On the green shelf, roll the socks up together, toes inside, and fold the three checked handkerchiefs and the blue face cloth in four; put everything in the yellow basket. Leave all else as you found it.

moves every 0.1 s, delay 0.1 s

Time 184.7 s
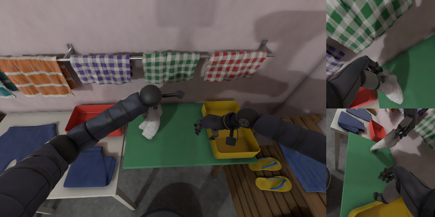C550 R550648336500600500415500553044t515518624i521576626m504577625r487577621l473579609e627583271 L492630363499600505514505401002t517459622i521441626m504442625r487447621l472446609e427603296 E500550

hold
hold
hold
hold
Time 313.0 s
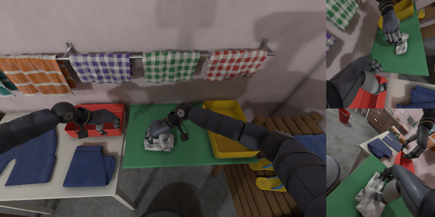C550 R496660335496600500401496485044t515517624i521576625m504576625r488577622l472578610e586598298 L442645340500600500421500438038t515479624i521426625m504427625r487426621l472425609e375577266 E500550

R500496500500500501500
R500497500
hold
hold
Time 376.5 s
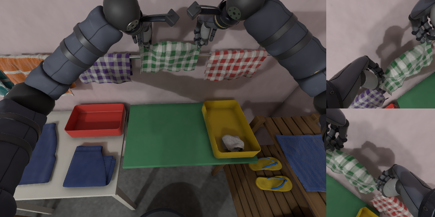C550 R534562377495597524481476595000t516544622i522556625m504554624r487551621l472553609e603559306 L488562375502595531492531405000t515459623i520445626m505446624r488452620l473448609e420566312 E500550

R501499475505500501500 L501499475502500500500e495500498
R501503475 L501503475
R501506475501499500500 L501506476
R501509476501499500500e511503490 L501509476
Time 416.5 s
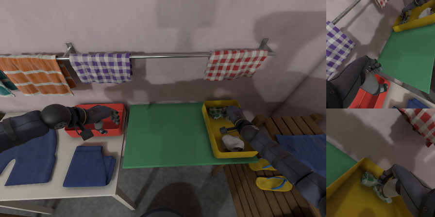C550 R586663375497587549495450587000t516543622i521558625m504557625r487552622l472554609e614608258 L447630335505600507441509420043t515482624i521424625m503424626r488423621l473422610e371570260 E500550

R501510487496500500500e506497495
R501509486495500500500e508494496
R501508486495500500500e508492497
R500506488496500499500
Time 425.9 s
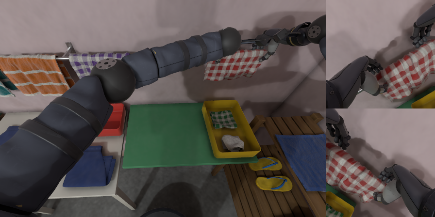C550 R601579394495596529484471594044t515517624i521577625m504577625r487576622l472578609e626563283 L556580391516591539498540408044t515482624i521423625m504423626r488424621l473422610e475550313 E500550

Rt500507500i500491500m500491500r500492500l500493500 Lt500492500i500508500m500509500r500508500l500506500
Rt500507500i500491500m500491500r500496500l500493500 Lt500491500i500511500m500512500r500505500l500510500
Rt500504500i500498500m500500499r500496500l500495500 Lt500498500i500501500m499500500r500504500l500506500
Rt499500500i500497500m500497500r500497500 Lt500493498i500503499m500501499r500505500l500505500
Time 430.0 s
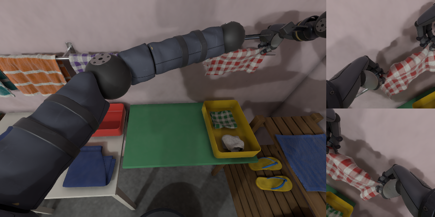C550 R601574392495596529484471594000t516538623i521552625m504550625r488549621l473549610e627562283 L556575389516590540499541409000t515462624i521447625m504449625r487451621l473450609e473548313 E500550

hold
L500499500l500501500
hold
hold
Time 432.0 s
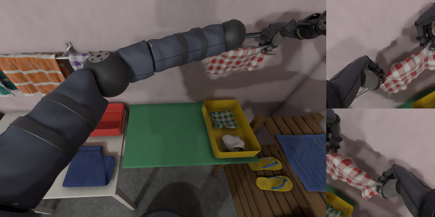C550 R601572391495596529484471594000t516539623i521552625m504550625r488549621l473549610e627561282 L555573388516590540499541409000t515460623i521447625m504450625r487454621l473451609e473547313 E500550

R500482489m500496498 L498481491e494484500
R499482485501500500500 L497482488499501500500
R497483484t501514495 L497483485
R496487481501500500500 L497487481500500501500
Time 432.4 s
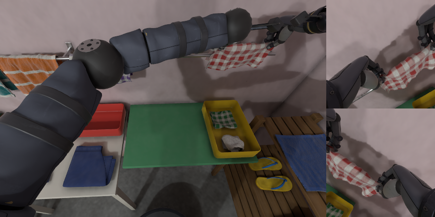C550 R601566386495595530484470594000t516539623i520552625m504550625r488549621l473549610e629559280 L555566384516591539498540408000t516460623i522447625m504450625r487455621l473451609e471541314 E500550

R496489478502500500500 L495489478
R495492475502500500500 L494491476500500502500e490487501
R493494473502500501500 L493494474e489481500
R491498474502500501500m500495498 L490498474499500502500e487484500
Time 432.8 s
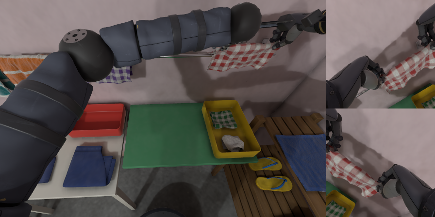C550 R599562376495594532485467593000t516539623i520552625m504550625r488549621l473549610e633557272 L553562374514591540497540409000t516460623i522447625m504450625r487455621l473451609e466537314 E500550

R488502475501499500500 L487502475498500502500e485491501
R485506476 L485506476498500502500
R483510476500498500500t501514495i500491497 L483510477497500502500
R482512476 L482513477497500501500
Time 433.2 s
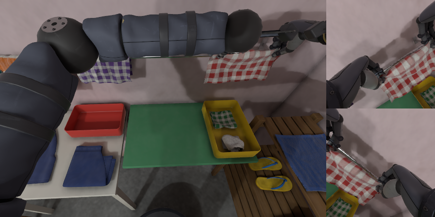C550 R593563365495594534484466592000t516539623i520552625m504549625r488549621l473549610e637556263 L547563362512592538496539408000t516460623i522447625m504450625r487455621l473452609e460532315 E500550

R481514476 L482513477497500501500
R480515478499499501500t501515494 L480514478497501502500
R479516480499498501500 L479517480497501502500
R478519484498499500500 L478520483497500502500e482506502
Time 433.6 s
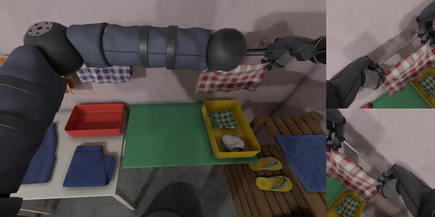C550 R585569355494594534482466592000t516539623i522552625m504549625r488549621l473549610e640555255 L538569352511593534495535406000t516460623i522447625m504450625r487455621l473452609e452535316 E500550

R478521487497500500500 L478521486496500502500e483505501
R476523488496499500500 L477523489496500502500
R476524489496499500500 L477524490496500501500
R476524489496500500500 L476524489496500501500
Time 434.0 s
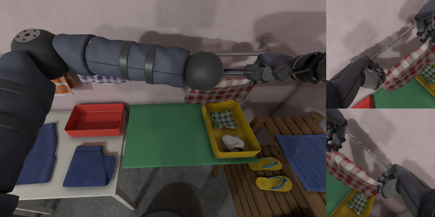C550 R575579348493595529481470593000t516539623i522552625m504549625r488549621l473549610e639556255 L528579346508595529494530405000t515460623i522447625m504450625r487455621l473452609e443538317 E500550

R476524489496500500500 L476524489497500501500
R476524489497500501500 L477523489497500501500
R477523489497500500500 L477524489496500502500e480509498
R477524489496500500500 L477524490497500502500e481509497
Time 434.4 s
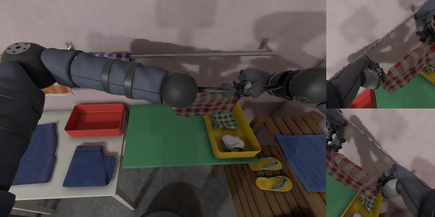C550 R565590343493597525482475595000t516539623i522552625m504549625r488549621l473549610e638561260 L518590340507597524494525403000t515460623i522447625m504450625r487455621l473452609e434544317 E500550

R477524490496500500500e493512515 L477524490497500501500e480510495
R478525491496500500500 L479524491496500501500
R480524492497500500500 L481525491496500501500e482519495
R482526492496500500500 L482525492496500500500
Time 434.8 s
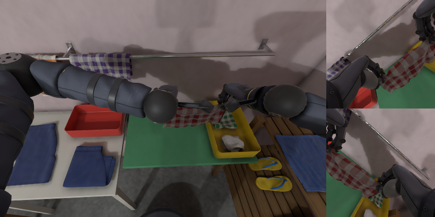C550 R555601339493598519482480596000t516539623i522552625m504549625r488549621l473549610e634567267 L508601336505598519493520402000t515460623i522447625m504450625r487455621l473452609e425549315 E500550

R484525493496501500500 L483525493496499500500
R484525493496501500500 L483525493496499500500
R484526493496501499500 L484526493496499500500
R484526493496501499500 L484526494496499500500
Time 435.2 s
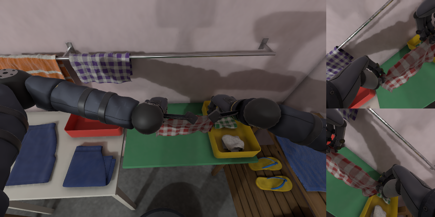C550 R547612335493599513483486598000t516539623i522552625m504549625r488549621l473549610e630575272 L501612332506599514494514401000t515460623i522447625m504450625r487455621l473451609e417557312 E500550

R484525493497500500500 L484525493496499500500e485509493
R484525493497500500500 L484525493496500500500
R485525493496501500500 L485525493496500500500
R488520495497501500500 L487521494497499500500
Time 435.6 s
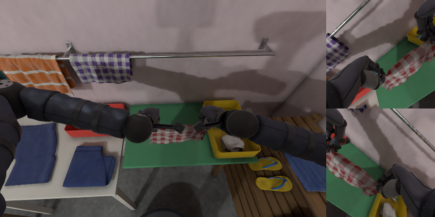C550 R540624332494600508483492598000t516539623i522552625m504549625r488549621l473549610e624583275 L494624329506600507495508400000t515460623i522447625m504450625r487455621l473451609e411562309 E500550

R491515496498500500500 L490515496498499500500
R495508497 L495508498
R498502499
hold
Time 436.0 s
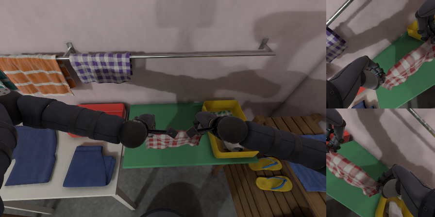C550 R537629330494600505484494599000t516539623i522552625m504549625r488549621l473549610e621588277 L490630327506600505496505400000t515460623i522447625m504450625r487455621l473452609e407566306 E500550

hold
hold
hold
hold
hold
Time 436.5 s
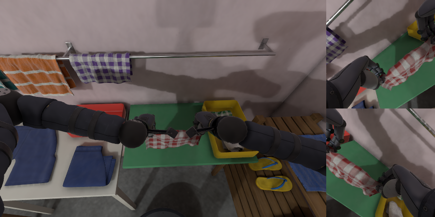C550 R537629330494600505484494599000t516539623i522552625m504549625r488549621l473549610e621588277 L490630328506600505496505400000t515460623i522447625m504450625r487455621l473452609e407566306 E500550

hold
L500500500
R500504501498500500500 L500503501499500499500
R500508501497500499500e499499503 L500508501497500499500
R500512502496501499500e498500504 L499513502496500500500
R500516503494501500500 L499516503495500500500
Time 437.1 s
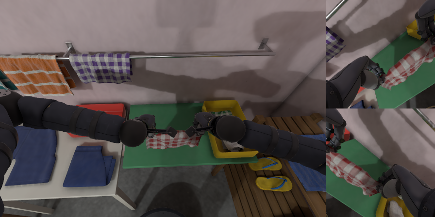C550 R537632331495600502484497599000t516539623i522552625m504549625r488549621l473549610e620588277 L490632328506600502496502400000t515460623i522447625m504450625r487455621l473452609e407567306 E500550

R501517503494500500500 L500517503494500500500
R501517503494500500500 L500517504494500500500e501503500
R500517504494500500500 L500516504494500499500e502502500
R500517505494501500500 L499516505495499499500
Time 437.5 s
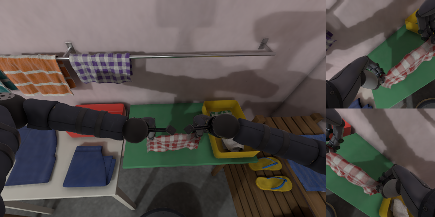C550 R537639332495600492485507599000t516540623i522552625m504549625r488549621l473549610e619589279 L490640329506600493496493400000t515460623i522447625m504450625r487455621l473452609e407569305 E500550

R500516507494501500500 L499516507494499499500
R499515508494501500500 L499515509494499499500
R500514510494501500500t501514495 L500514510494499499500
R500514511493501501500 L500514511493499499500
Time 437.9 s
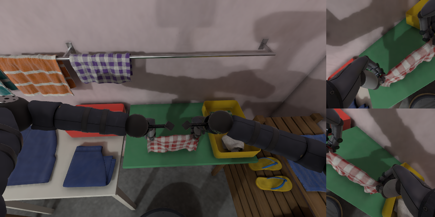C550 R537647335495598483486516598000t516540623i522552625m504549625r488549621l473549610e616591281 L490647332508598484497484401000t515460623i522447625m504450625r487455621l473452609e408571305 E500550

R500513512493502501500 L499513512493499499500
R499513512494502501500m501495498 L499513512494498499500
R499513513494501500500i499490496 L499513512494498498500
R499513513493501500500t501514495 L499513512493499498500e506501503
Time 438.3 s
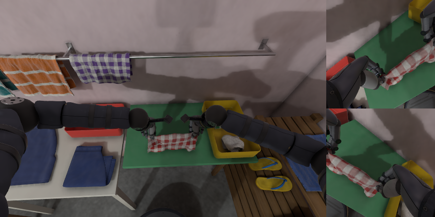C550 R537653340493596473488526596000t516540623i522552625m504549625r488549621l473549610e612593284 L490653337510596474499474403000t515460623i522447625m504450625r487455621l473452609e410573305 E500550

R500513512493501500500 L499513513493500499500
R500513512494500500500 L499513513494500499500
R500513513494500500500t501515494i498490496 L500513513494499499500
R500513513493501500500 L499513513493499499500
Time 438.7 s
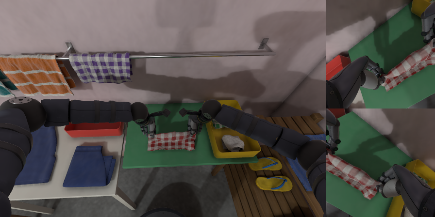C550 R537658345493593463489536593000t516540624i522552625m504549625r488549621l473549610e606594288 L489658342513593464499464407000t515460623i522447625m504450625r487455621l473452609e413574307 E500550

R499512513493501500500 L499512513493500499500
R499512513493500500500 L499512513493500500500
R499512514494500500500 L499512514494500500500
R499511515495500500500 L500511514495500500500
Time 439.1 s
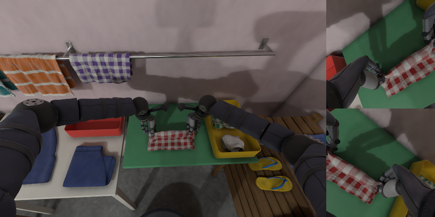C550 R536664351493588453489547588000t516540623i522552626m504549625r488549621l473549610e599595293 L489664348514588454499454411000t515460623i522447625m504450625r487455621l473452609e419577308 E500550

R499509515495500500500 L499509515495500500500
R499508516495499500500 L499508516495501500500
R499507516 L499507516
R500506516501500500500 L499506516501500500500
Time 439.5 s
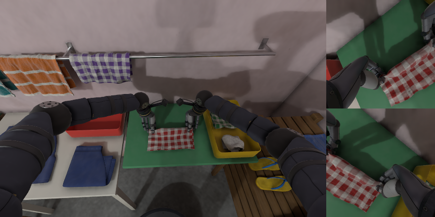C550 R536668357493584446488553584000t516540623i522552626m504549625r488549621l473549610e589595299 L489668354513584447498447415000t515460623i522447625m504450625r487455621l473452609e426580309 E500550

R500504516504501500500 L499504516504499500500
R500502515505501500500 L499502515505499500500
R499501512505501500500 L499501512505499500500
R499500509 L500501509e505497502
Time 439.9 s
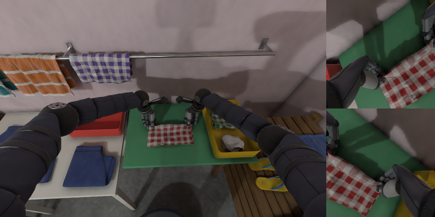C550 R536670364492586450489549586000t516540623i522552626m504549625r488549621l473549610e584595301 L488669362514586452499451413000t515460623i522447625m504450625r487455621l473452609e430582310 E500550

R500500505502500500500 L500501505502500500500
hold
hold
hold
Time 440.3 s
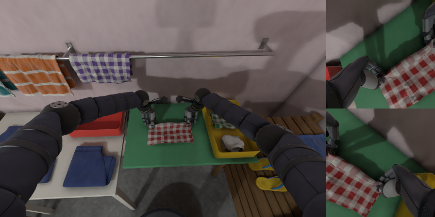C550 R535670366492588452489547588000t516540623i522552626m504549625r488549621l473549610e583595301 L488670363514588454499454411000t515460623i522447625m504450625r487455621l473452609e432582310 E500550

hold
hold
R500500500501500500500t501513495i498491497m500496498l500501500 L500500500501500501500t501487496i498508497m500503499l500499500
R499500500503500500500t500506498i499497498m500501499r500503500l499505500e506498499 L500499500503500501500t501494498i499503499m500499500r500494500l500496500
R500499501506501500500t499498500i499504499m500508499r500508501l499509500 L500499500505499500500t500502500i499497500m500494500r500492500l499491500
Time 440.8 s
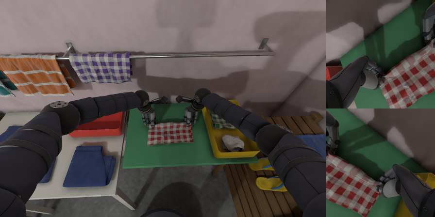C550 R535670366492588453489546588000t516540623i522552626m504549625r488549621l473549610e583595301 L488670364514588455499454411000t515460623i522447625m504450625r487455621l473451609e432581310 E500550

R500498501507501500500t499497501i500505500m500508500l500508500 L500499501507499500500t500505501i500496500m500493500r500488501l499490500
R499499500507501500500t499491501i500509500m500512500r500509501l500509500 L500499501507499501500t500509501i500492499m500490500r501492500l499489500
R499499501507501500500t500493501i500506500m500507501r500505500 L500499500507499501500t500506501i500494500m500494501r500492500l500494500
R499499502507501501500t500493500i500507500m500507500r500507500l500507500 L499499500507499500500t500506500i500494500m500494500r500492500l500493500
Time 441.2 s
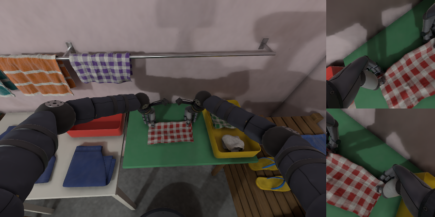C550 R535670367492592462490537592006t515537624i521558625m504558625r488558622l472558610e587595300 L488670364513592463501463407007t515464624i521442625m504442625r488443622l472441609e429580310 E500550

R500499501507501501500i500503500m500503500r500504500l500505500 L500499501507499500500
R500498501507501500500t500495500i500505500m500505500r500506500l500507500 L500499501507499501500t500505500i500495500m500495500r500494500l500494500
R500498501507501500500 L500499501507499501500
R500499501507501501500t500494500i500505500m500505500r500505500l500506500 L500499501506499500500t500506500i500495500m500495500r500495500l500495500
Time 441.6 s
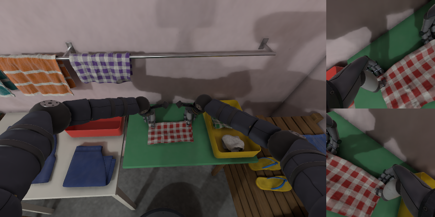C550 R535669368490596472491527596019t515530624i521564625m504564625r488565622l472566610e591596297 L488669365513596474503473404019t515470624i521436625m504436625r488435621l472433609e426580309 E500550

R499499502506500501500t500496500 L500499501506499500500t500504500
R500498502506500500500t500494500i500505500m500505500r500505500l500505500 L500498501506499500500t500506500i500495500m500494500r500494500l500494500
R501497502506501500500 L500497501506500500500t500503500m500496500r500497500l500496500e497498500
R500495500506501500500t500495500i500505500m500505500r500505500l500505500 L499496501506500500500t500505500i500495500m500495500r500495500l500495500
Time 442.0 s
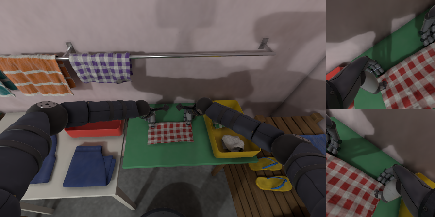C550 R535669369490598482492517598030t515524624i521569625m504570625r488570622l472572610e594597295 L488669366513598483504482402030t515476624i521431625m504430625r488430621l472428609e424580309 E500550

R500493500505501501500i500504500 L500494501505499500500
R500492499504501501500t500497500m500503500r500503500l500503500 L500492499504499500500t500504500i500497500m500497500r500497500l500497500
R500490499503500500500t500497500i500502500m500502500r500502500l500502500 L500489499t500503500i500497500m500498500r500498500l500498500
R500488498r500502500 L499486499502500500500i500498500
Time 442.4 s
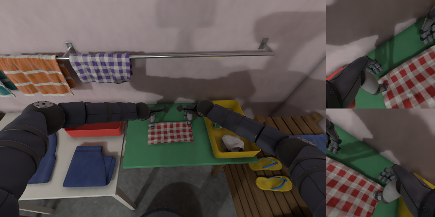C550 R535666370488599490493510599040t515519624i521575625m504575625r488575622l472577610e596598293 L488666367513599491505490401040t515481624i521426625m504425625r488425621l472423609e422579308 E500550

R500486498502500500500i500501500 L498485497502500501500m500499500r500499500
R500485497503497500500 L496484495502501501500
R500485496502493500500 L494483494502503500500e487488499
R499485496502490500500 L492483494503504501500e485487498
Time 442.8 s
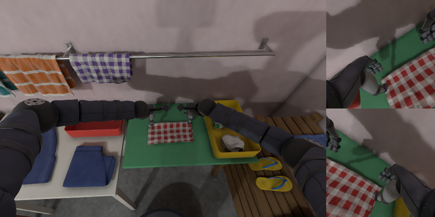C550 R535660369489599493491506599043t514517624i521576625m504576625r488577622l472578610e599597291 L487660365512599494504493400044t515482624i521424625m504424625r487424621l472422609e418576308 E500550

R499486495503490499500 L491483494503504501500e484488497
R499487494503490500500 L490483492502504500500
R500488495503490500500t501501500e512489498 L489483492503504500500
R501492495503488500500 L488486491503505501500
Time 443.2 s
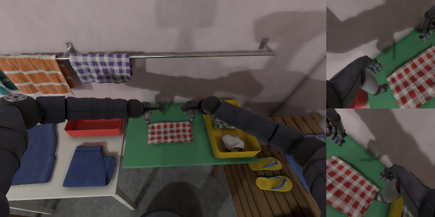C550 R535654367490599496477502597044t514517624i521576625m504576625r488577622l472578610e604593291 L483652363511599498498498400044t515482624i521424625m504424625r487424621l472422609e411571306 E500550

R502497494502487500500r500499500l501499500 L487488491502505501500
R503501494502486500500t500505500i500498500m500499500 L486490490501505501500
R503502495502485500500t500502500m500498500r500498500 L485492489501505501500
R503504495502485500500t500505500i500498500l500499500 L485492489501505501500
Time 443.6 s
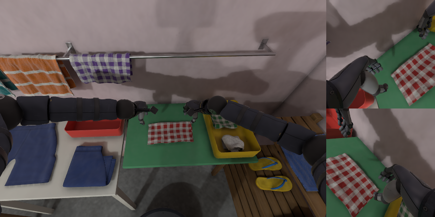C550 R535652365491600498458498591042t515519624i521576625m504576625r488576622l473578610e608589290 L477647359509600501491501400044t515482624i521424625m504424625r487424621l472422609e402567303 E500550

R504505494501485500500t500499500r500498500 L485492489501506501500
R504505493501485500500t500499500 L485492489501506500500
R503504494502485500500t500499500l500498500 L485492489501505500500
R503504495502485500500t500505499i500498500m500499500r500499500 L484492490502505501500e484490488
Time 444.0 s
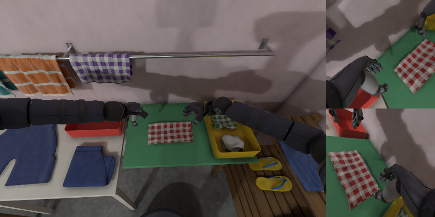C550 R537654362492600498438496578038t515521624i521574625m504574625r488574622l473577610e611587289 L471643354509600502483503402044t515482624i521424625m504424625r487424621l472422609e394564297 E500550

R503504495502485500500t500501500m500498500r500498500 L484492490502506501500
R504505494502485500500t500504500i500498500r500499500 L485492489501506501500
R503505494502485500500t500499500m500498500r500499500l500499500 L485492488501505501500
R502506494502485500500t500503500i500498500m500499500 L485492487501505500500
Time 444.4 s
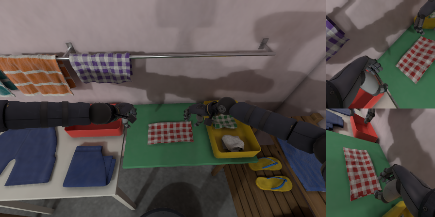C550 R539656360492600499422494562034t515523624i521572625m504572625r488572622l473575610e612586289 L464639349507600504474506404044t515482624i521424625m504424625r487424621l472422609e387560291 E500550

R502507495502485499500t500499500i500500501 L485491487501506500500
R501509496502484499500i500500501 L486491486501507501500
R500510496501484500500i500501500 L487491484501508501500
R500510496501485500500 L487491484501509501500
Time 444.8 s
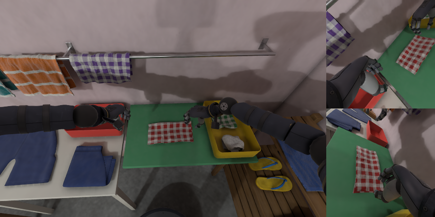C550 R539659358493600500409493542033t515524624i521571626m504572625r488572622l472574610e610588289 L457636343507600505465507406044t515482624i521424625m504424625r487424621l472422609e380557283 E500550

R499511496501485500500e490505506 L487491483501509501500
R499511497501485500500 L487491483501508501500
R499511498501485500500 L486491483501508501500e488487479
R500512497501485499500 L486491483500509501500e489489478
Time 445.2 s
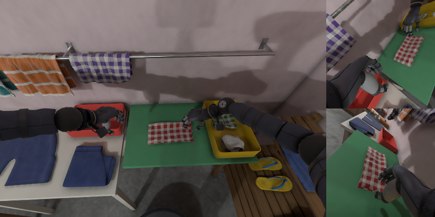C550 R539664356492600500402492520034t515523624i521572625m504572625r488572622l472574610e606591291 L451631336506600506453508412044t515482624i521424625m504424625r487424621l472422609e374553273 E500550

R500511497501485499500 L487491483500508501500e489494475
R499509498501488500500 L490493486501507501500e491498478
R499505499501492500500 L493494490501505501500e494500484
R501503499500496500500
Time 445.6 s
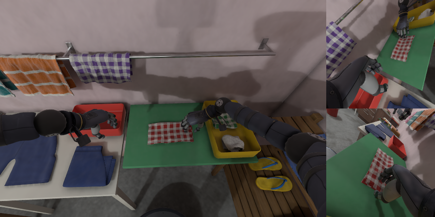C550 R539669355493600500400493498034t515523624i521572625m504572625r488572622l472574610e600593294 L446628329505600507443509419044t515483624i521424625m504424625r487424621l472422609e369550263 E500550

L499499499
R500501500500500500500
hold
hold
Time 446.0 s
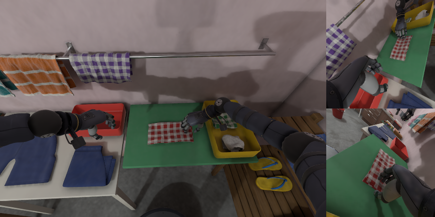C550 R539669355493600500400493495034t515523624i521572625m504572625r488572622l472574610e598594294 L445627327505600507441509420044t515483624i521424625m504424625r487424621l472422609e368550261 E500550

R500503500
R500507500500499500500
R500506500
R500504500
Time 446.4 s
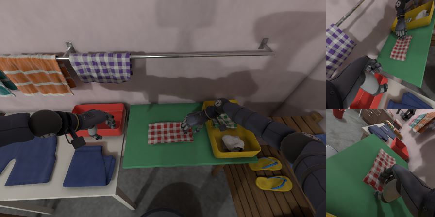C550 R539671355492600500400492494034t515523624i521572625m504572625r488572622l472574610e597594295 L445627327505600507441509420044t515483624i521424625m504424625r487424621l472422609e368550261 E500550

hold
R501503499t499499501
R501502499
Rt499499501
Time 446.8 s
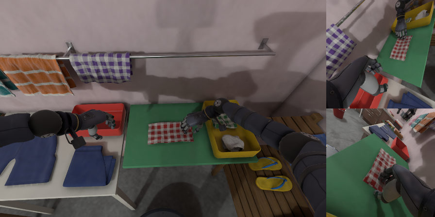C550 R539671355493600500400493494034t516523624i521572625m504572625r488572622l472574610e597594295 L445627327505600507441509420044t515483624i521424625m504424625r487424621l472422609e368550261 E500550

hold
hold
R500503499500500501500t499503500i500499500r500497500l500497500
R499502499500501503500t500508498i500496499m500498499
R499502499500501503500t501513497i500494499m500497499r500495500l500495500
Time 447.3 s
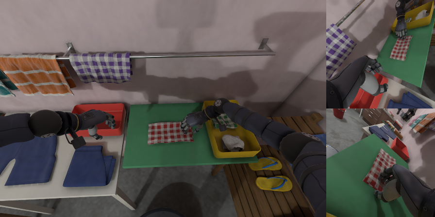C550 R539671355492600500401492494033t515523625i521571625m504571625r488571622l472573610e597594295 L445627327505600507441509420044t515483624i521424625m504424625r487424621l472422609e368550261 E500550

R498502499499500503500t501516496i500492498m500496499
R497501499499500503500t501508498i500496499r500496500l500496500
R498500499500500503500t500506498i500496499m500497500r500497500l500497500
R498499499500500503500t500502500i500498500r500497500l500497500
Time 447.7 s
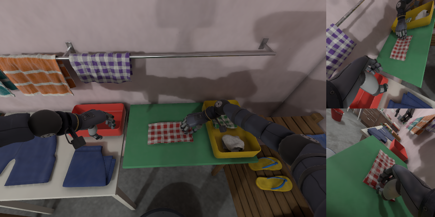C550 R537671354488599499401488494013t516538621i521564624m504568624r488566622l472568610e597596294 L445627327505600507441509420044t515483624i521424625m504424625r487424621l472422609e368549261 E500550

R498500500500500503500t500504499i500497500m500497500
R498502500500500503500i500497500r500498500l500498500
R497503500500500504500t500504499i500497500m500497500r500498500l500497500
R497503500500500504500i500497500r500497500
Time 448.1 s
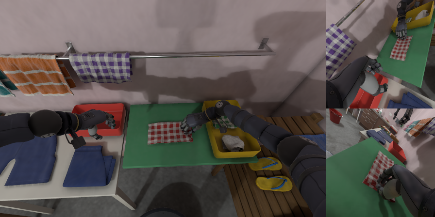C550 R536672354483599499402483494006t516542620i521560624m504564624r488563622l472565610e596597293 L445627327505600507441509420044t515483624i521424625m504424625r487424621l472422609e368549261 E500550

R498503499500500504500t500503500m500498500
R499503499500500505500t500502500i500497499m500498500r500498500l500498500
R500502500500500505500t500502500m500498500r500498500l500498500
R499503500499500503500i500497499m500498500r500498500l500498500
